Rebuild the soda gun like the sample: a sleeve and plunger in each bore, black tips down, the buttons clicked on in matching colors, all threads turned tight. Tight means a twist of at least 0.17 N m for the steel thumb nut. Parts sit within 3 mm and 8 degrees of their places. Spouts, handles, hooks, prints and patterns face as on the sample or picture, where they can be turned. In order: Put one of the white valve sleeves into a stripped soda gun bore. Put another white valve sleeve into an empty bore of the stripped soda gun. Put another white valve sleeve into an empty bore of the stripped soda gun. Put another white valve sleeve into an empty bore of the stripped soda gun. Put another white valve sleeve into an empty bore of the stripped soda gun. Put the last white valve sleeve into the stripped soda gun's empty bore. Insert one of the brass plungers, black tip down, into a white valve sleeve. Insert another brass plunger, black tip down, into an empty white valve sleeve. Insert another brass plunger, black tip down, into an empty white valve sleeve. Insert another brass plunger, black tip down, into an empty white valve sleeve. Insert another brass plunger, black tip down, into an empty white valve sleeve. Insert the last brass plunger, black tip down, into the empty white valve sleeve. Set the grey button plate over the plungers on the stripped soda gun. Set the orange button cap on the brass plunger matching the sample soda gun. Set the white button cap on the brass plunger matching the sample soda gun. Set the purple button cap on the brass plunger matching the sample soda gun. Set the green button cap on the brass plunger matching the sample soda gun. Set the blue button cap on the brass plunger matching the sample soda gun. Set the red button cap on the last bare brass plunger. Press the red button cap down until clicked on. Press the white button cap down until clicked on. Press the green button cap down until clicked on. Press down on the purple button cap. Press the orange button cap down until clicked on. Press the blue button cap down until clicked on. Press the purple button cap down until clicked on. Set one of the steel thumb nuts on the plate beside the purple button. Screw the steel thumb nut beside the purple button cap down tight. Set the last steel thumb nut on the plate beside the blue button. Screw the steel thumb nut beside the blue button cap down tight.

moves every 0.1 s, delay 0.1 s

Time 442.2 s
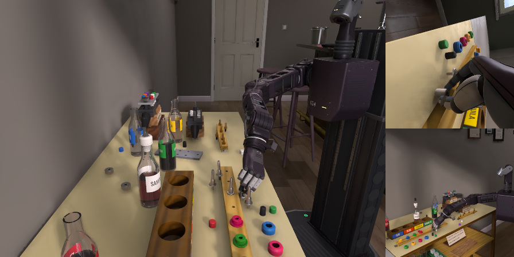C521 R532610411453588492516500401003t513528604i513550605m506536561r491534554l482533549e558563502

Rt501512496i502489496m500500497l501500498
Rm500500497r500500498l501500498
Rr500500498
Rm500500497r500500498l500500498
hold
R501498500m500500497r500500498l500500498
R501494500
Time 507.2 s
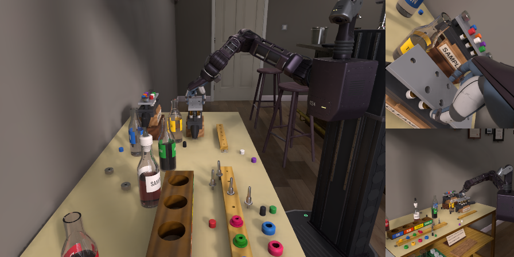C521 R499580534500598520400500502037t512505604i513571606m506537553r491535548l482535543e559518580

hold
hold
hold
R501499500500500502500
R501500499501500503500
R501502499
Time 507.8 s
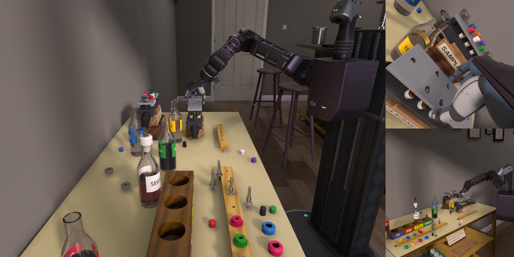C521 R498580534499598521400498502037t512505604i513571606m506537553r491535548l482535543e559518580

R501504499
R501504500
R501504500
R501504499
R502504499
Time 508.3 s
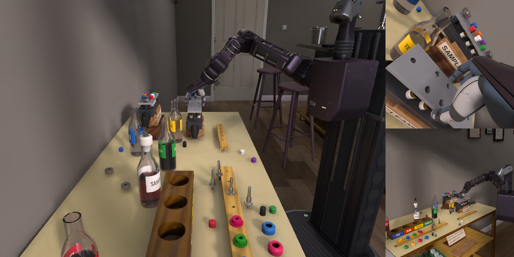C521 R498582534498598522400498502037t512505604i513571606m506537553r491535548l482535543e558519580

R502503499
R501503500
R501503500
R501504499
R501504499
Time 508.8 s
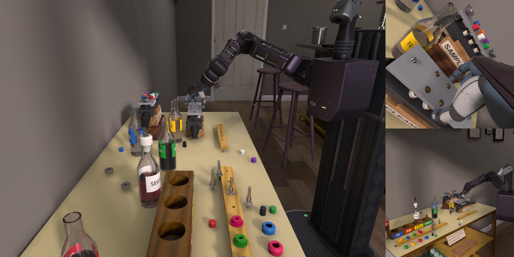C521 R498585534498598522400498502037t512505604i513571606m506537553r491535548l482535543e557520579

R501503499
R501503499
R502503499
R502502499e499505503
Rt502508500
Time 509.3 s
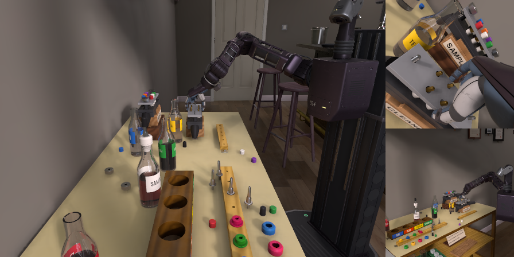C521 R498587534498598522400497502037t512505604i513571606m506537553r491535548l482535543e557522580

hold
hold
R501500500t501504500i500496500
R501499500t499500500i500499500
Rt499498500i500502500
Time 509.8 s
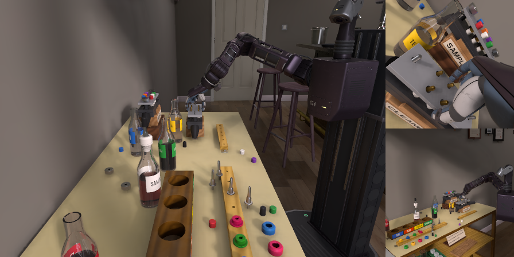C521 R499587534498598522400498502039t512503604i513573605m506537553r491535548l482535543e557522580

R501499499t499496500i500504500
Rt500496500i500504500
Rt500498500i500504500m500500502r500500501l500500501
R501498499t501499500m500500505r500498503
R501490500r500499505l500498504
R501481500500499500500t501507500i500495500m499500507r500499507l501498506
R499476502499496500500t500513500i500489500r500500505
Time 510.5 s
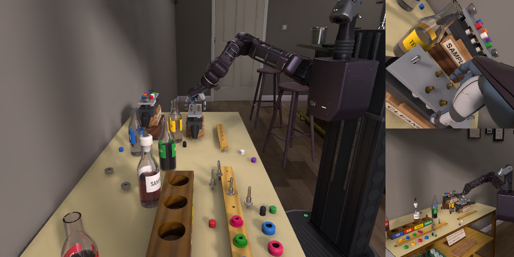C521 R499584534498598522400498501045t512500604i513577606m506537558r492534552l482534546e558521581

R495477505499493499500t500512500i500489500
R485482513498488498500t500510500i500489500m500500501l500500501e507508518
R476488521496484498500t500508500i500495500e506517522
R471494526495482498500t500501500i500495500
R471499527496481498500t500502500
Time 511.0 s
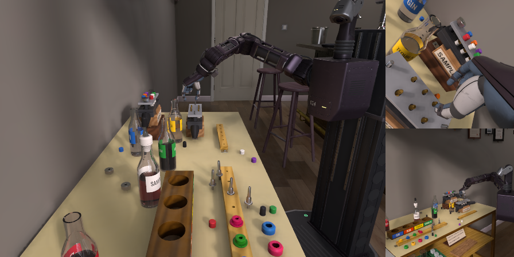C521 R491575541497599516402500482021t512516604i513563606m505537562r492534556l482533550e561525589

R471504526496481498500i500496499
R472511525496481498500t501507499i501492498m500500498r500500498l500500499
R476520521496481498500t500501500i500498500m500499500r500500499l501500500
R481528517496481499500t500505499i500495499m500500499r500500499l500500499
R488534511496481499500t499499501i499504501m500500501r500500501l500500501
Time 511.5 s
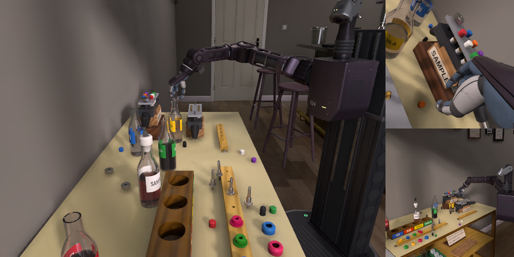C521 R476581554498600507414502449015t513519604i513557605m505536562r492534554l482533550e557537589

R494538506496481499500
R499540502497482499500
R501541500497485499500t500499500
R501535499498490499500
R501527500
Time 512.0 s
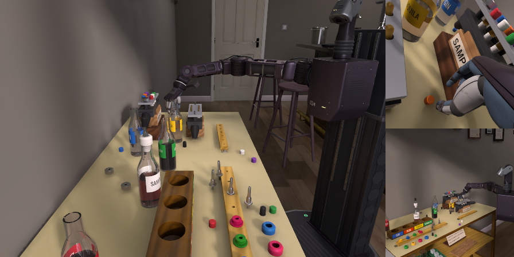C521 R473602556500600499433500425017t512519605i513560605m505536562r492534555l482533550e552552583

R502513499e499505498
R502503499e501498500
R501499500
R501499500
hold
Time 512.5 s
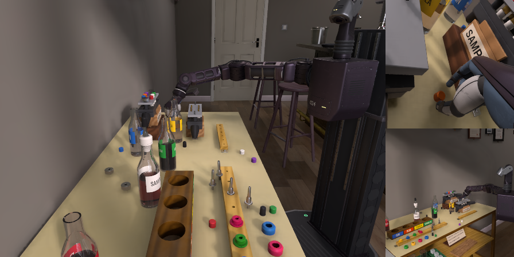C521 R473608556500600499435500424017t512518605i513560605m505536562r492534555l482533550e552553583

hold
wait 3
R501504500
R501509500
R501509499
R501506499t500506500i500494500
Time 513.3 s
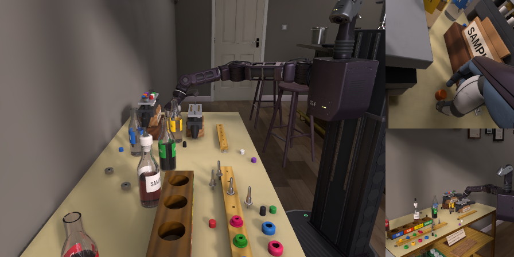C521 R473610556500600500435500424017t512518605i513560605m505536562r492534555l482533550e552555582

R501503499
Rt500506500i500494500
R502500499t500505500i500494500
Rt500505500i500494500
Rt500505500i501493500
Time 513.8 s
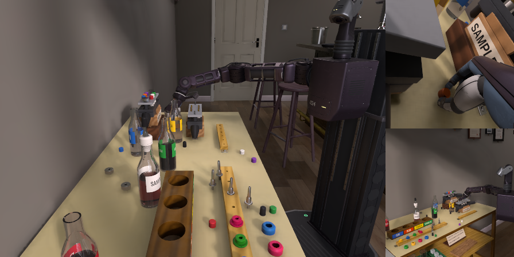C521 R473612556500600499435500424007t512525605i513553606m505536562r492534555l482533550e552556582

Rt501505498i501495498
Rt501509497i501491497m500500498r500500498l500500498
Rt502513495i502488495m500500497l501500498
Rr500500497
R501499499t501513496i502487495m500500497l501500498
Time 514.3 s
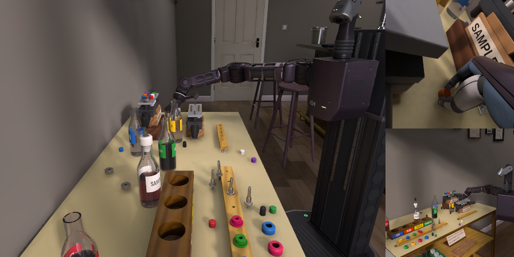C521 R473612556500600500435500424005t513527604i513551606m505537560r492534554l482533549e552556582

Ri502487496r500500498
Rm500500497r500500498l500500498
hold
Rm500500497r500500498l500500498
hold
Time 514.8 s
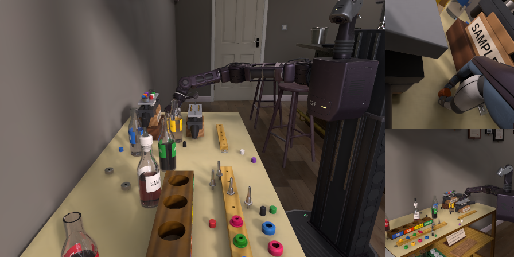C521 R473612556500600500435500424005t512527604i513551606m505537555r492534550l482533545e551556582

Rm500500498r500500498l500501498
R501498499
R501493499t502512497i502488496m500501498r500501498
R501487500l500501499
R502479500i502489496
R502471499t501511497r500501499
